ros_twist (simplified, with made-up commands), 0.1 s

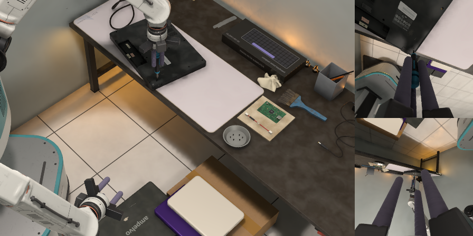R 473 -185 160, 22 79 -57, -70 -28 -66, 48. L 591 370 133, 0 -1 -100, 98 -18 0, 17. Camera 648 -1043 1582, 1 62 -78, 100 2 3

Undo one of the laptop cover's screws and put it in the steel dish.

right_twist: {linear: {x: 0.000, y: 0.000, z: 0.000}, angular: {x: 0.00, y: 0.00, z: 0.00}}
right_gripper: {position: 0.048}
left_twist: {linear: {x: -0.002, y: 0.001, z: -0.009}, angular: {x: 0.00, y: 0.00, z: -1.05}}
left_gripper: {position: 0.000}
